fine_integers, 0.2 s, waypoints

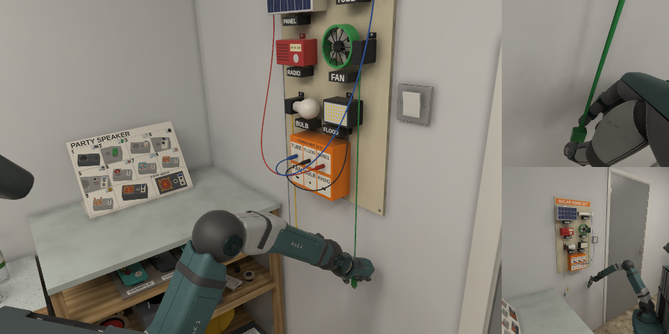R 616 -331 716, 43 20 -88, 41 -91 0, 14, tips 15 28 124, 16 69 126, 6 44 74. Base. Camera -365 -377 1454, 88 30 -36, 30 -95 -7
61606,-33116,71579,-28849,-6138,-7218,1363,1539,2786,12448,1553,6911,12575,640,4387,7434,0,0,0

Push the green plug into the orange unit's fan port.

61596,-33136,71541,-28945,-6266,-7207,0,1457,3674,12451,1559,5643,12579,636,4299,7370,15,0,-9
